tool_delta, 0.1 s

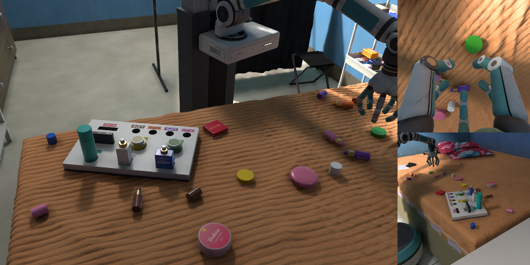R 602 637 987, 0 100 0, 11 0 -99, 66, tips 0 -41 146, 39 -13 147, 24 33 147, -24 33 147, -39 -13 147. Base. Camera 1398, 0 59 81, 100 -1 0

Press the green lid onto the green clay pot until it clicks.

R542480524500501489500t500501500i501500500m500500500r499500500l499500500 B500500500
